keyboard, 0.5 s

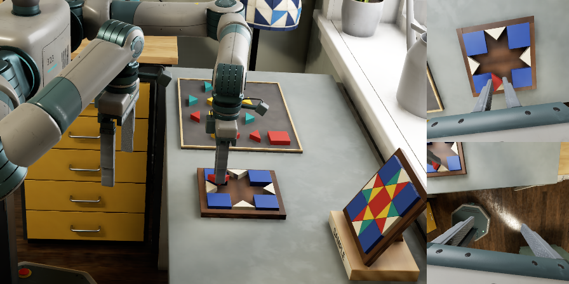R -133 740 1231, 0 100 0, -16 0 -99, 128. L 89 917 1501, 0 100 0, 6 0 -100, 27. Camera 967, 4 48 88, 100 -8 0

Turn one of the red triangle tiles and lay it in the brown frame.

L> a4 f10 w1 x5
